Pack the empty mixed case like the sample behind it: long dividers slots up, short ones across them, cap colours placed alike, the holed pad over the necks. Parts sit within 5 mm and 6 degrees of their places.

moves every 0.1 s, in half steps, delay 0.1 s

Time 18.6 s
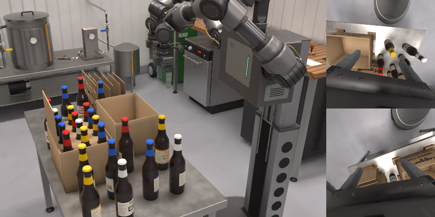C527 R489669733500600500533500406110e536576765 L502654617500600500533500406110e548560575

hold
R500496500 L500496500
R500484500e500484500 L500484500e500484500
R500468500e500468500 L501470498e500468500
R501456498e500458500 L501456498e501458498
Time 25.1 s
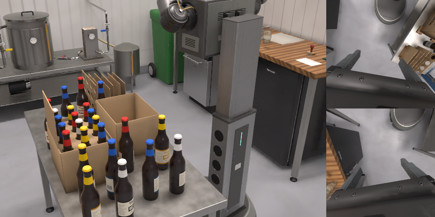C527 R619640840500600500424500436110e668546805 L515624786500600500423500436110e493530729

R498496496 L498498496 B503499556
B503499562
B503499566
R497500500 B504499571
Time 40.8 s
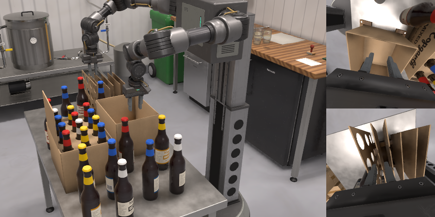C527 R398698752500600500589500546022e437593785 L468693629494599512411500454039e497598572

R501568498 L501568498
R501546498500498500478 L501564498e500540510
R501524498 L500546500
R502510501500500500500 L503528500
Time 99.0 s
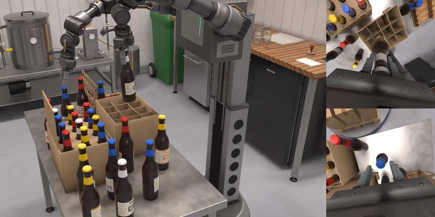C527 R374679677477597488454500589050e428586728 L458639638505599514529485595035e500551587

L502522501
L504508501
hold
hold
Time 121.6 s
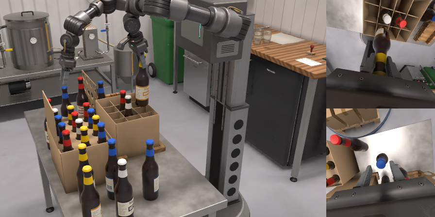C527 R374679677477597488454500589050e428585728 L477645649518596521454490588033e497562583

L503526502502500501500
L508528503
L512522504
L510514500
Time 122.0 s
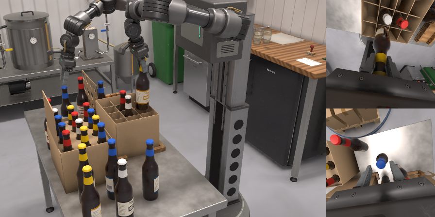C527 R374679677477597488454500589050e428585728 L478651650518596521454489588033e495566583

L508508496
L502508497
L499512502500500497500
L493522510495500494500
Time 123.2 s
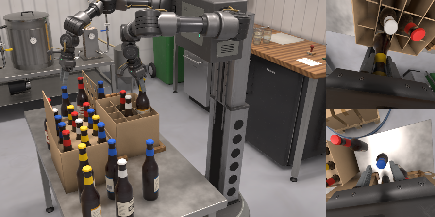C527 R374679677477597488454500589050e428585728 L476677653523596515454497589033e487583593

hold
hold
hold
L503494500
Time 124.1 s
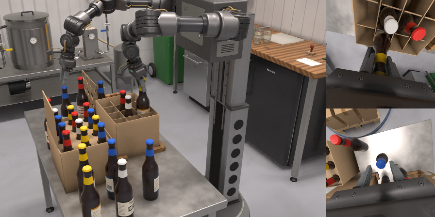C527 R374679677477597488454500589050e428585727 L477677653523596515454497589033e487583593

L501584506498500499500
L499572504498500499500
L500548503
L502528501500500500517
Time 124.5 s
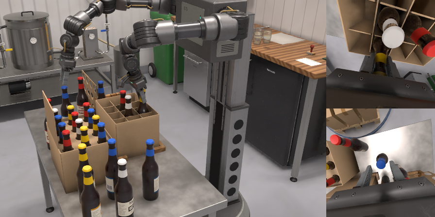C527 R374679677477597488454500589050e428585728 L476694654524596514454499589033e486596597

L502508501499500502500
L501496498
L501496498
L501496498
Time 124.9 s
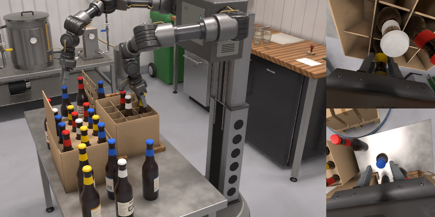C527 R374678677477597488454500589050e428585727 L476697654524596513454499589049e485598599

L500478500
L500454500
L501426498
L499410492e507428480
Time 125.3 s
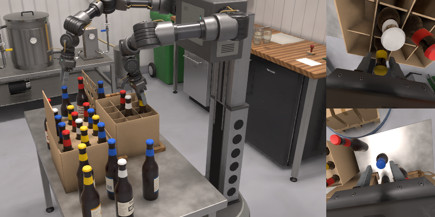C527 R374679677477597488454500589050e428585727 L476692654524596513454499589050e485595598

L492424470498500503500
L485454445495500506500
L478478418495500511500
L473494397492500514500
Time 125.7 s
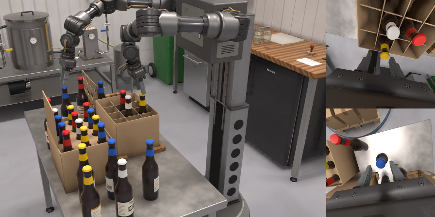C527 R374678677477597488454500589050e428586728 L474677648521597511454500589050e488582592

L470502387491500516500
L470502387491500516500
L471500390493500517500
L471500390493500517500e538484441
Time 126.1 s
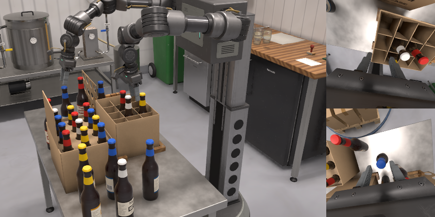C527 R374679677477597488454500589050e428586728 L468677624510599506454499589050e495578578

L471500390490500517500e535482451
L469500389490500517500
L469500389491500516500
L469498389491500516500
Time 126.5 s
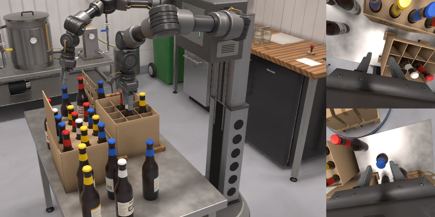C527 R374679677477597488454500589050e428585728 L462677601497600499454499589050e503575566

L471498390490500517500
L471498390490500517500
L471498390493500517500
L470498392493500517500e540524458
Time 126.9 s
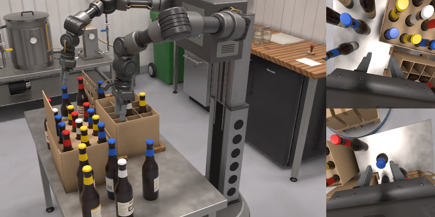C527 R374679677477597488454500589050e428585728 L456677576485599493454500589050e512576556

L468500391490500517500e541526460
L471500390490500517500e539532464
L471498390490498517500e538528468
L471498390491498516500
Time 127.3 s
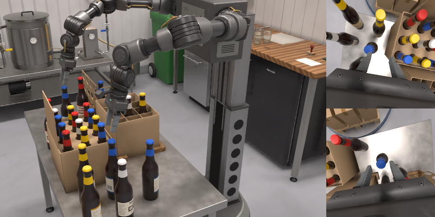C527 R374679677477597488454500589050e428585728 L449677552473595487454500589050e520581548

L471496390491500516500
L471498393492500519500
L470498392492500519500
L470498392491500516500
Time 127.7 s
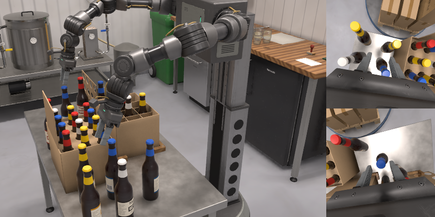C527 R374679677477597488454500589050e428585728 L443676528462590481454500589050e525586544

L469496396491500516500
L471498407493500517500
L479504433493500513500
L488512462497500508500
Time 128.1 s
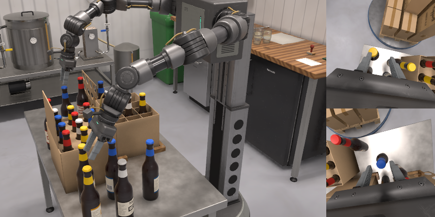C527 R374679677477597488454500589050e428585728 L437676505452584475454500589050e524593544

L493512483
L495506494498500503500
L497502498
hold
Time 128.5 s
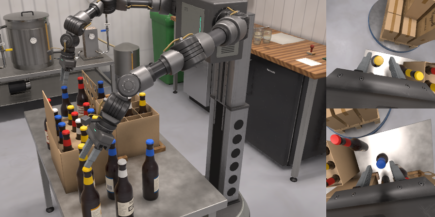C527 R374679677477597488454500589050e428585728 L436678499449582474454500589050e523597546

hold
hold
hold
L499512502
L500526500
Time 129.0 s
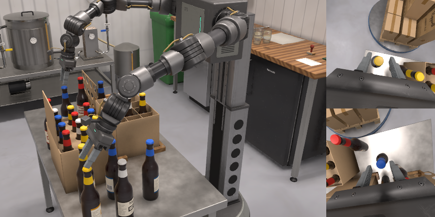C527 R374679677477597488454500589050e428585728 L435678499449582473454500589050e522598546

L500544500
L501556498
L501550498
L501534498
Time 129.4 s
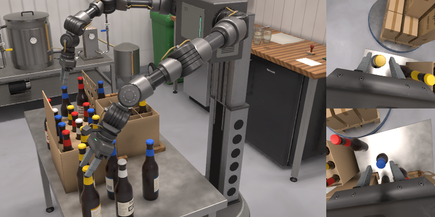C527 R374679677477597488454500589050e428585728 L435688499449582474454500589050e520604548

L500514500500500500500
hold
hold
L500500500500500500460
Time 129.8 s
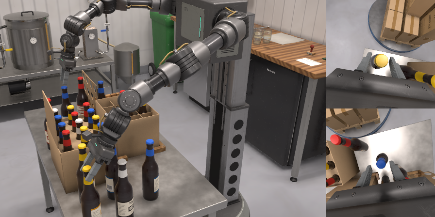C527 R374679677477597488454500589050e428585728 L435691499449582474454500589050e519609550

L500500500500500500460
L500500500500500500460
L501498498500500500461
hold
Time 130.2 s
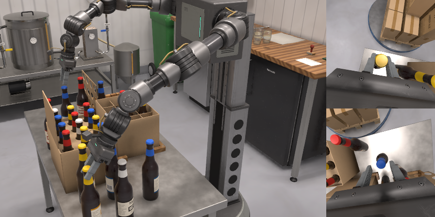C527 R374679677477597488454500589050e428585728 L435691499449582474454500589029e519609550

hold
L500496500
L500478500
L500452500
L498414499
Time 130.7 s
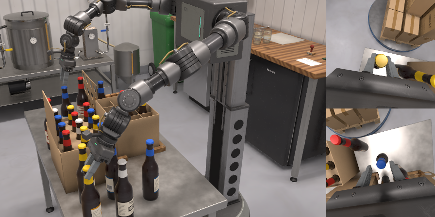C527 R374679677477597488454500589050e428585728 L435690499450582474454500589029e519608549

L502386504
L504374505
L502378504e518416488
L500384503
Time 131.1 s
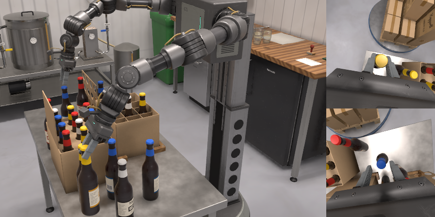C527 R374679677477597488454500589050e428585728 L436668499450582474454500589029e524593545

L499384504
L501386516499502502500
L501386530500506503500
L503390544502508501500
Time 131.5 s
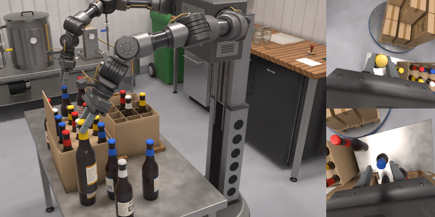C527 R374679677477597488454500589050e428585728 L435644501449582474455500589029e527577544

L502394556502508501500
L501404567500510503500
L500412579500514503500
L502438593502516501500e525454506
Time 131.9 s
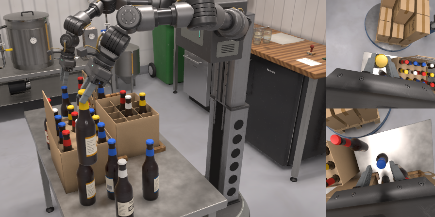C527 R374679677477597488454500589050e428585727 L435624513447582479461499592028e531564545

L504462604502518501500e519466504
L504482614502520501500e517478500
L503490616503520502500e512484501
L503494616504520501500e505488504
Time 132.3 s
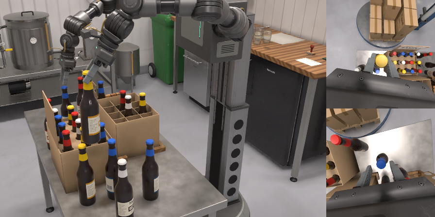C527 R374679677477597488454500589050e428585728 L435617535444582487474498597028e536556546

L504494614503520500500e498490506
L502494617502520501500e493488510
L503496616502520501500e489488512
L506494615502520501500e484488515
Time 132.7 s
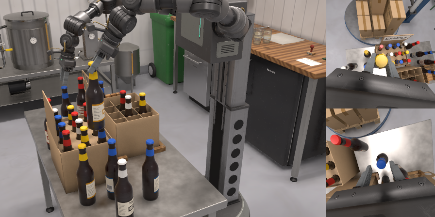C527 R374679677477597488454500589050e428585728 L435617559443582497489496599028e536554547

L506492615504520501500e480488518
L505494612504520501500e476488522
L504494614502520501500e471488526
L505494612502520501500e469488529
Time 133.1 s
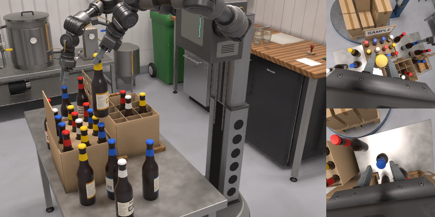C527 R374679677477597488454500589050e428585728 L436617584443582507504494600028e531551551

L504494614503520500500e467488533
L507494613503520500500e464488536
L507494613503520500500e462490539
L505494612503520500500e461490541
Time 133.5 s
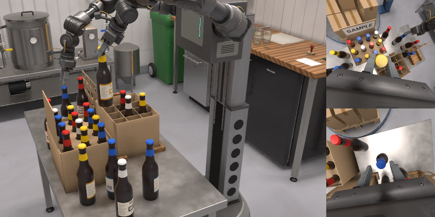C527 R374679677477597488454500589050e428585728 L436617608445582517518492598028e524549558

L505494612503520500500e460492545
L506494611503518502500e460492548
L508496612502518501500e460492552
L508494612503520500500e461494558
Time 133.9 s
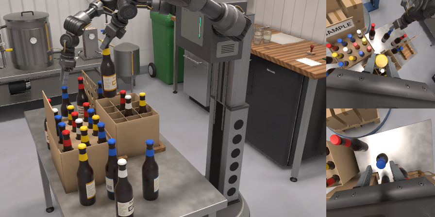C527 R374679677477597488454500589050e428585728 L437617633448582525532491594028e514547568

L508494612504520498500e462496559
L507494606503518500500e465498559
L506494601503518500500e467498560
L505494585503516500500e474498550
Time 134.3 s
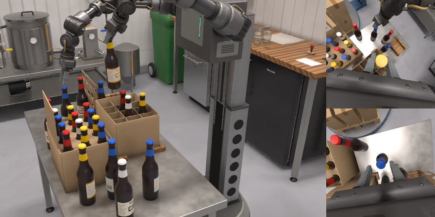C527 R374679677477597488454500589050e428585728 L437617656453582534545489589028e505547582

L506492571503512500500e478500544
L506494549502508501500e487500532
L505498534502506501500e489502522
L503510517502504501500e490508510
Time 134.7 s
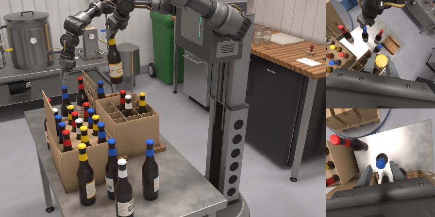C527 R374679677477597488454500589050e428585728 L438617671457582538552488584028e500547592

L504530508e488520503
L503562500e481540496
L504582498e476554492
L502572497e478550496
